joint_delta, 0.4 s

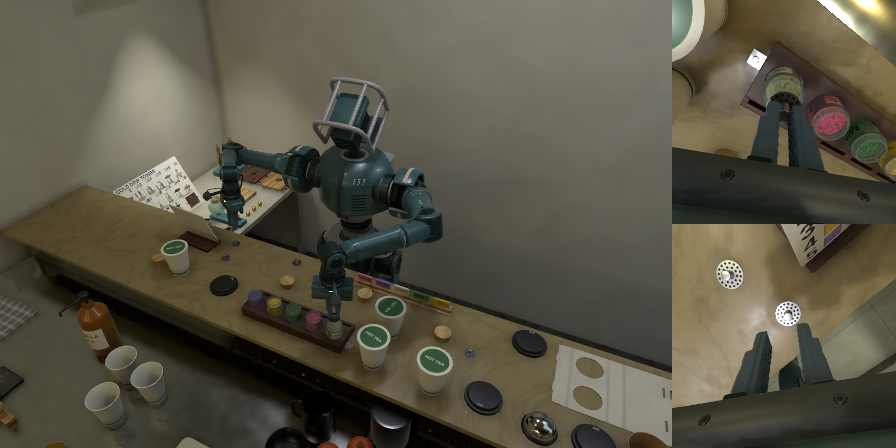R joints 127 93 -112 133 -87 100 -109, 310 -370 93, 10 -6 -99, -51 -86 0, 26. L joints 108 29 -104 70 -73 91 -121, 561 187 121, -1 0 -100, 35 -94 0, 10. Torso joints 503. Base. Camera 1341 615 1063, -72 -38 -58, -46 89 -2

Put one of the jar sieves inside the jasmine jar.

R473520486511462478490500 L497503499504498496502490 B500500500
